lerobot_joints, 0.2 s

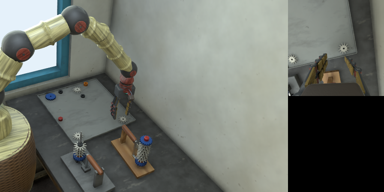R joints 1 35 25 81 0 40 -83, 665 -15 89, -2 0 -100, 99 -15 -2, 65. Torso joints 293. Base. Camera -174 -1085 1295, 53 58 -62, 81 -56 17
{"j1.pos": 1.3, "j2.pos": 34.6, "j3.pos": 25.2, "j4.pos": 81.0, "j5.pos": -0.3, "j6.pos": 40.1, "j7.pos": -82.7, "grip.pos": 49, "t1.pos": 293.3, "forward.pos": 0.0, "left.pos": 0.0, "turn_left.pos": 0.0}

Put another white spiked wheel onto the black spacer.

{"j1.pos": 0.2, "j2.pos": 39.8, "j3.pos": 23.7, "j4.pos": 75.4, "j5.pos": 0.3, "j6.pos": 41.4, "j7.pos": -85.0, "grip.pos": 49, "t1.pos": 293.3, "forward.pos": 0.0, "left.pos": 0.0, "turn_left.pos": 0.0}
